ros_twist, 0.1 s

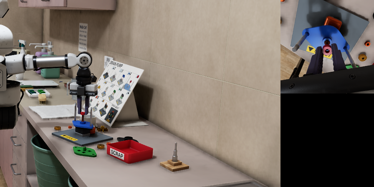R 635 214 1030, 1 0 -100, 77 -64 1, 19. Base. Camera -60 -1390 1434, 51 84 -18, 86 -51 6

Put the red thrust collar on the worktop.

twist: {linear: {x: 0.061, y: -0.009, z: 0.041}, angular: {x: 0.00, y: 0.00, z: 0.00}}
gripper: {position: 0.000}
cmd_vel: {linear: {x: 0.000, y: 0.000}, angular: {z: 0.00}}
